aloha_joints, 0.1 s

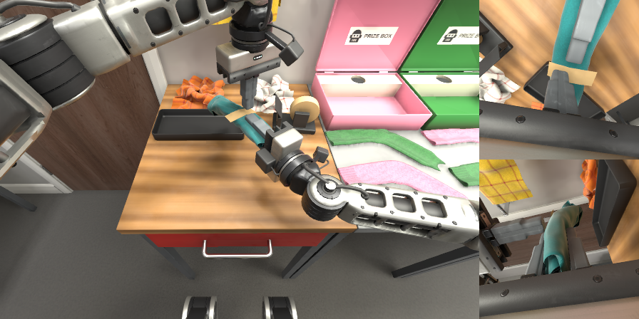R joints 41 44 -81 123 -46 -45 4, 455 -25 935, 84 54 0, 0 0 -100, 22. L joints 87 5 -77 70 -97 101 -84, 492 -18 967, 0 0 -100, -53 85 0, 0. Torso joints 383. Base. Head 0 52. Camera 115 0 1249, 62 0 -79, 0 -100 0
[1.520, 0.084, -1.351, 1.213, -1.698, 1.754, -1.467, 0.00, 0.708, 0.762, -1.408, 2.141, -0.801, -0.780, 0.069, 0.20, 0.383, 0.000, 0.000, 0.000, 0.000, 0.908]

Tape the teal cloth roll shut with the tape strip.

[1.513, 0.085, -1.356, 1.216, -1.702, 1.747, -1.466, 0.00, 0.707, 0.762, -1.407, 2.141, -0.806, -0.780, 0.072, 0.11, 0.383, 0.000, 0.000, 0.000, 0.000, 0.908]
